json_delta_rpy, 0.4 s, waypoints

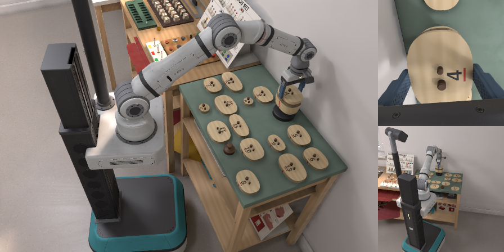R 722 143 135, 0 0 -100, -96 -29 0, 85. Base. Camera 183 -897 1156, 6 65 -76, 100 -8 1

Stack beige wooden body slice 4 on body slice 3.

{"arm": {"position": {"x": -0.7, "y": 1.4, "z": -6.3}, "rotation": {"roll": 0.0, "pitch": -0.1, "yaw": 0.2}, "grip": 0.67}}
